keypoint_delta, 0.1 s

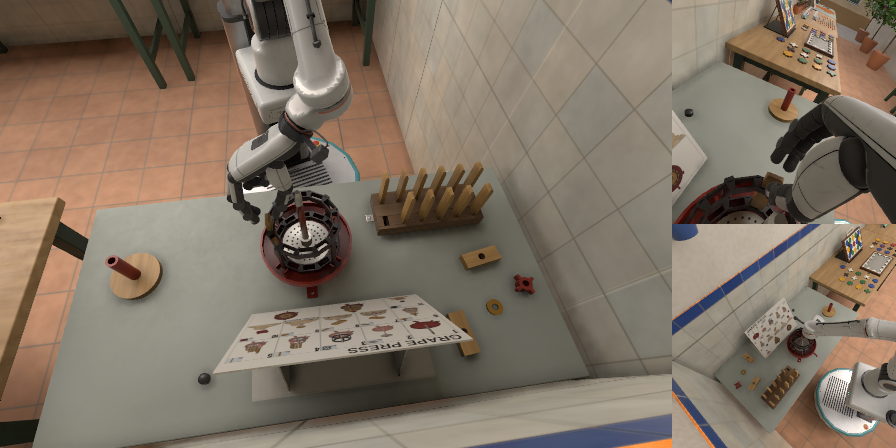R -155 586 350, -1 97 -26, -100 -4 -8, 25, tips 21 43 176, 34 89 178, 9 89 178, -14 58 87, -31 57 79. Base. Camera 806, 0 88 48, 100 0 0

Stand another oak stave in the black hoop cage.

R508484516505499500496499499t500500500i500500500m500500500r499500504l500500502 B500500500
